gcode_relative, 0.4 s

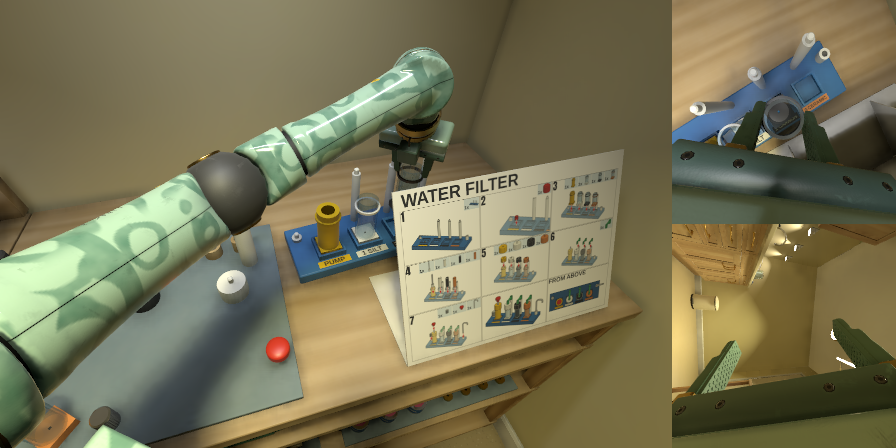R -191 -203 744, -79 54 29, 0 -47 88, 110. L 664 59 1060, 41 -3 -91, -9 -100 -1, 44. Base. Camera 127 27 1426, 67 23 -71, 33 -94 0

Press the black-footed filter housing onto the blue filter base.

T2 G91 G1 X2.5 Y-2.8 Z-14.3 A0.0 B0.1 C-0.7 S32.5
